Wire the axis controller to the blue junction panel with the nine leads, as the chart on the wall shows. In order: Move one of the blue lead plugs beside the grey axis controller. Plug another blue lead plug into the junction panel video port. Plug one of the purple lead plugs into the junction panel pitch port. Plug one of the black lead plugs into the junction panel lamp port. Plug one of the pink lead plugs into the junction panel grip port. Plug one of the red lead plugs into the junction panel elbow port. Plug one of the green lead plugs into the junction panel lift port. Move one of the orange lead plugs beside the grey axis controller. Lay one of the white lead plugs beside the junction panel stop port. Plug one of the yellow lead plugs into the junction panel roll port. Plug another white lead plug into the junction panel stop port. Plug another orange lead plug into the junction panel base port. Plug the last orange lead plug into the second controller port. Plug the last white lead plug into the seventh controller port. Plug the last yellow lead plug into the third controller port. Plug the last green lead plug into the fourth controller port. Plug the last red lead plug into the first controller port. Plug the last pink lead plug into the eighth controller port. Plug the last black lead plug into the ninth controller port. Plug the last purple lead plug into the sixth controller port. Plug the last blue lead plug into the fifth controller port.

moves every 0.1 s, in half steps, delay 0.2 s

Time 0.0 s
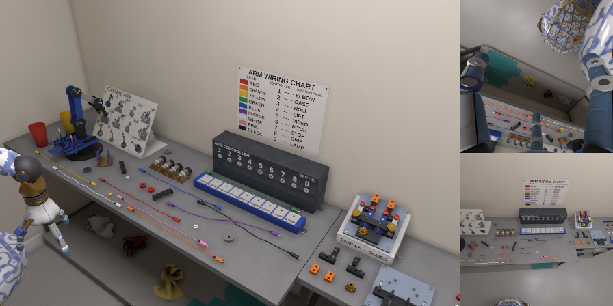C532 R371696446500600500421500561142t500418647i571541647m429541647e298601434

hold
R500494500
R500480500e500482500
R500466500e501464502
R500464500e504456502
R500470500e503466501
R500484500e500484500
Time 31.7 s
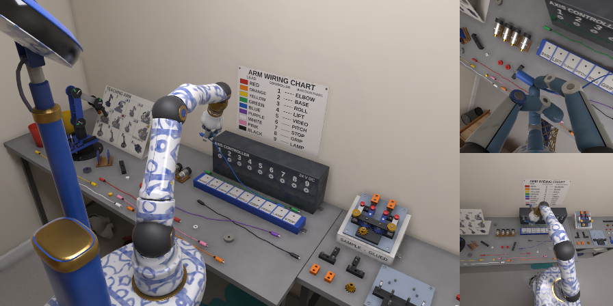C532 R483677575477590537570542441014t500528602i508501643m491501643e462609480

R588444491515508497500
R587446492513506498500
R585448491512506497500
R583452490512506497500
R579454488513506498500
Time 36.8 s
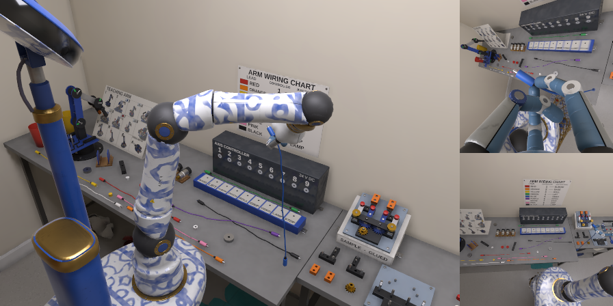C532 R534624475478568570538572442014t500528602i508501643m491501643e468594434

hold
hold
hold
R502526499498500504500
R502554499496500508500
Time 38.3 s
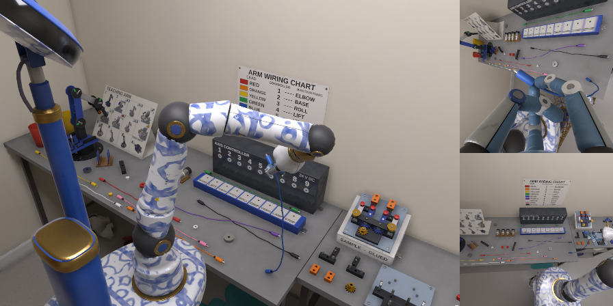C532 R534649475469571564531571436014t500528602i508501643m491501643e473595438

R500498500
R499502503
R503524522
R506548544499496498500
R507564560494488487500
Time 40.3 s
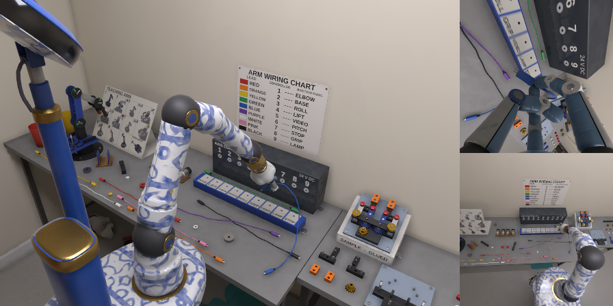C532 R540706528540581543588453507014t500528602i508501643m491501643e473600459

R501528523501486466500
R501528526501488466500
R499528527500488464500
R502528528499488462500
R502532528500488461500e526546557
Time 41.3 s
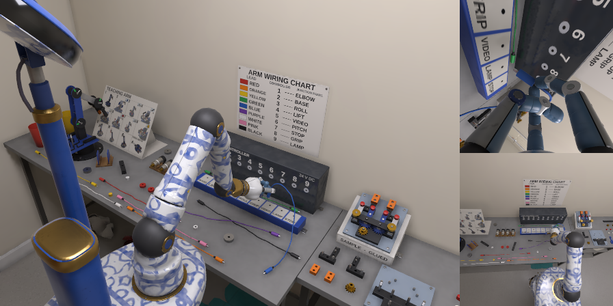C532 R543727546573540554534409522014t500528602i508502643m491501643e488625486

R506530508501500497500
hold
hold
R500500500
hold
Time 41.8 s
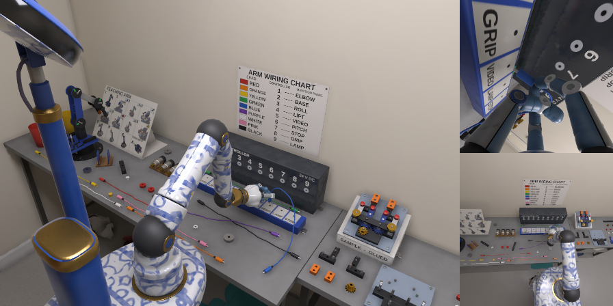C532 R544734549575537555530407522014t500528602i508501643m491501643e489633492

R500502500
R501510497504500492500
R499518496507500486500
R499518498505500489500
R500514500
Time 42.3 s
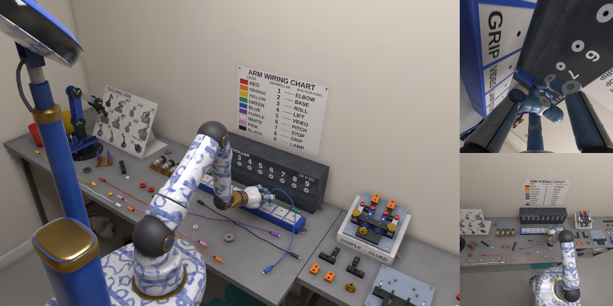C532 R544737548576532556525405520014t500528602i508502643m491501643e490638495

R501512497
R499512498
hold
hold
R499506498
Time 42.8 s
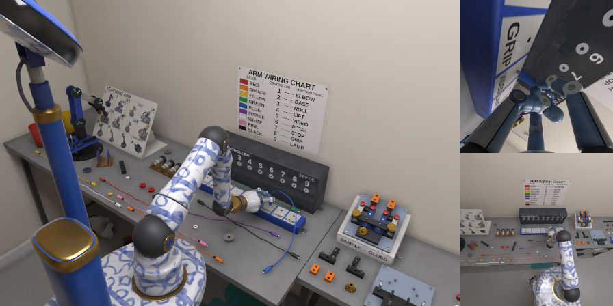C532 R544739548577530556523404519016t500528602i508505644m491504644e490641496

hold
hold
R500510500
R499514498
R496518498
R497522499
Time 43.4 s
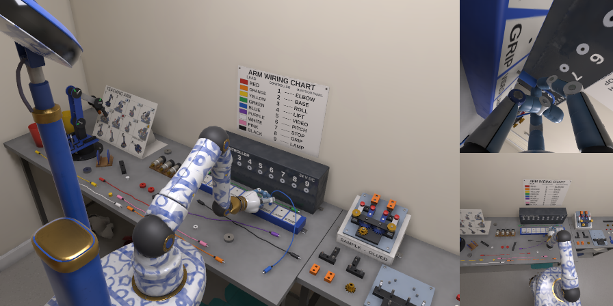C532 R544740548577529556523404518017t500528602i508506644m491506644e490642497

R499522498
R499522498
R500516500
R500512500
R501502502
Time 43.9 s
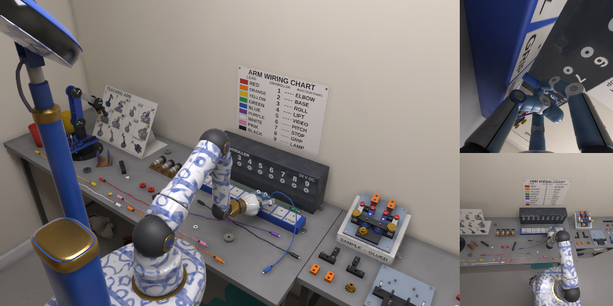C532 R543742548577529556522404518021t500528602i508511645m491510645e491645498

R501494502
R503490501
R503490501
hold
R500498500
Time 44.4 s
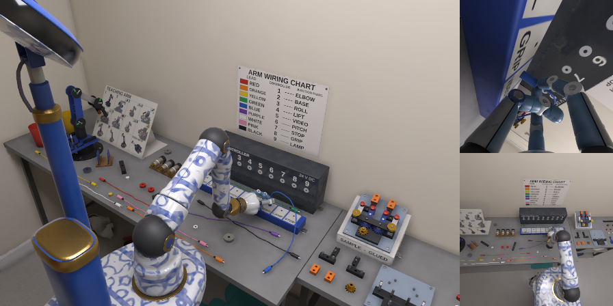C532 R543741548577530556523405519016t500528602i508505644m491505644e490642497

hold
hold
Rt500500499i509505499m491505499
hold
Rt500500501i509505499m491506499
Rt500500501i505503502m495504502
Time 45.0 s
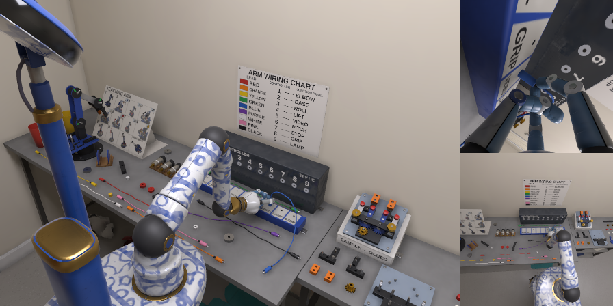C532 R544740548577530556523405519022t500528601i512506642m486505642e490642497

Ri500501503m501501503
Ri497499503m504499503
Ri497499502m504499502
Rm503499501
Ri499500501
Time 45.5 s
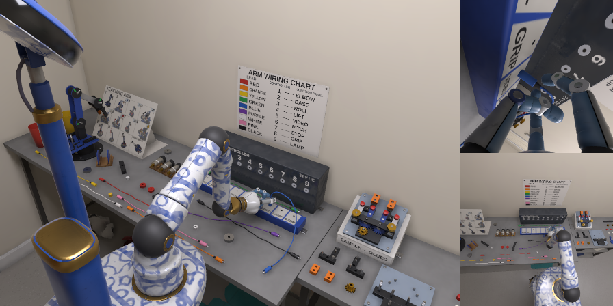C532 R544740548577530556523405519026t500528602i515508645m484508646e490642497

hold
hold
R477482484i499500500
R451466470502500503500
R428464476507496522500
R417470488513494542500
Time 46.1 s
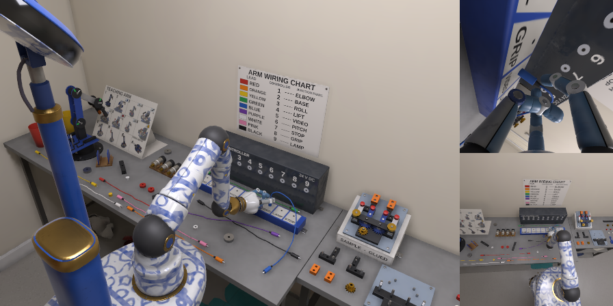C532 R540738546577530556524405519024t500528602i514508647m486507646e488637495

R417476498517494558500
R420482506519494571500
R422486509516496578500
R417488510513498580500
R413490510509502578500
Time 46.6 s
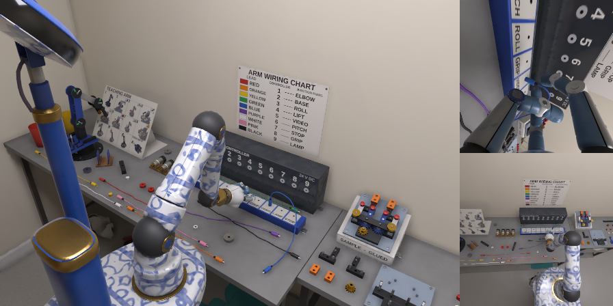C532 R517731544553554566566425508024t500528602i513508646m486507646e489618479

R410492513503506580500
R404496514496510580500
R399500515489514577500
R393504517480520574500
R391506518472524569500
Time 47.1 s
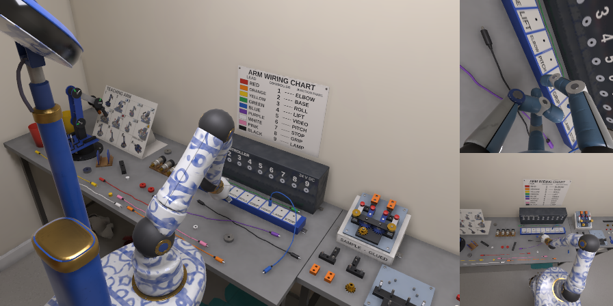C532 R491730548509575566599489499024t500528602i513508646m486507646e496614466

R389512517465526562500
R393516517458528552500
R403514517456526539500
R415514516459524528500
R425528514463522517500
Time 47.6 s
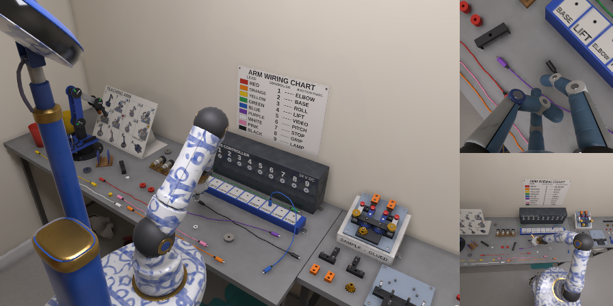C532 R460734551476588542587539469024t500528602i513508646m486507646e481614479

R436544512470516508500
R460554505483508504500
R484556501494504502500
R497534499
hold
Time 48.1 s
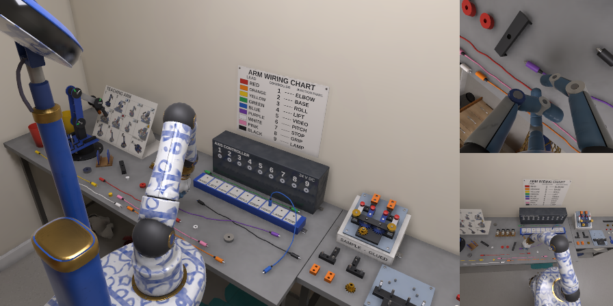C532 R443745554469593522575538446024t500528602i513508646m486507646e467622493

hold
hold
R495516513500492500500
R488530522500486500500
R490534517500490500500
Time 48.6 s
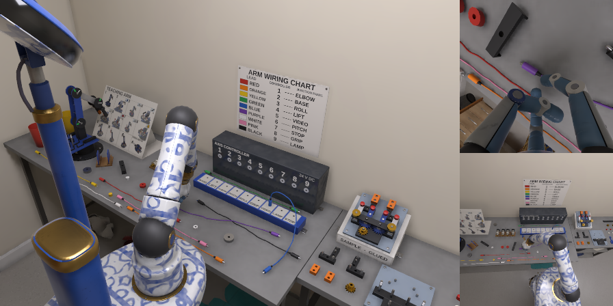C532 R443748554469593522575538446024t500528602i513508646m486507646e467623494

R494530506
R498516501
R500508500m500502501
Ri503504503m499504503
Ri504506504m499507504
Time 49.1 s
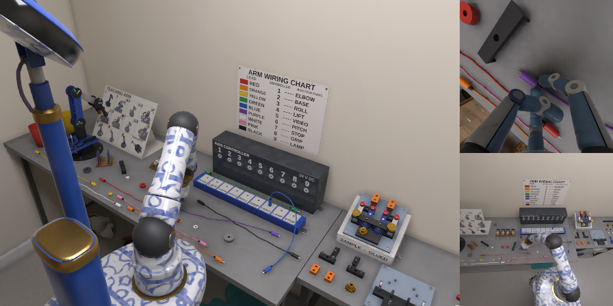C532 R441755557468593520579538451021t500528602i512506645m487505645e467630499

Rt500500499i505508505m498509504
Ri493499500m510500499
Ri481491488m519491488
Rm518492488
Rt500500501i486496491m513496491
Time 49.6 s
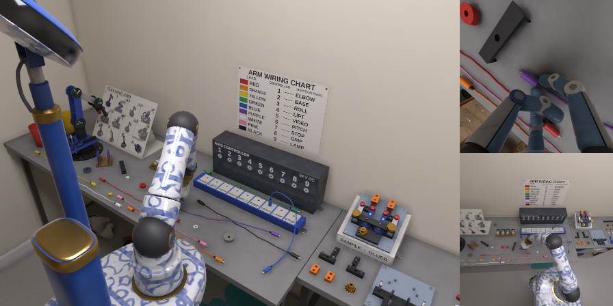C532 R441754557468593520579538451017t500528601i510505646m491505646e467630499

Ri487500493m513500494
hold
hold
hold
hold
